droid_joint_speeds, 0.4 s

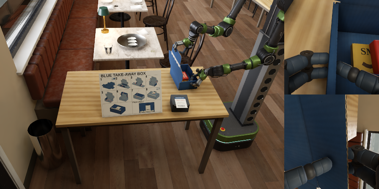R joints -23 22 90 -5 -99 22, 688 -25 269, 80 -1 -60, 60 -1 80, 3, tips 0 -8 123, 12 12 130, -12 12 129. L joints -6 -4 81 56 -45 48, 576 115 53, 71 0 -71, -1 -100 0, 4, tips 0 10 128, 12 -11 130, -12 -10 130. Torso joints 758. Base. Camera 1270 1470 1173, -17 -74 -65, -98 20 3

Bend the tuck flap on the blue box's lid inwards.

[0.00, 0.00, 0.00, 0.00, 0.00, 0.00, 1.00, 0.000, -0.002, 0.005, 0.000, -0.003, -0.003, 0.000, -0.003, -0.002, 0.00, 0.00, 0.00, 0.00, 0.00, 0.00, 1.00, 0.000, 0.000, 0.000, 0.000, 0.000, 0.000, 0.000, 0.000, 0.000, 0.000, 0.000, 0.000, 0.000]
